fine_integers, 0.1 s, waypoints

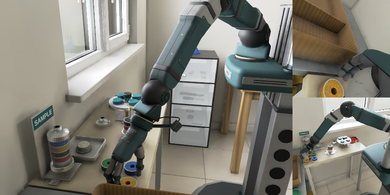R 432 577 854, 0 0 -100, 56 83 0, 56, tips 15 11 125, 21 82 125, 4 83 125. Base. Camera 281 1068 1281, 19 -91 -36, -98 -21 1
43166,57743,85441,-9221,-30014,18,5611,1498,1128,12469,2113,8220,12541,401,8258,12508,0,0,0

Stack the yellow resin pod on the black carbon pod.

43162,57765,83913,-9295,-30040,10,4686,1498,1528,12469,2113,7720,12541,401,7758,12508,16,0,-1
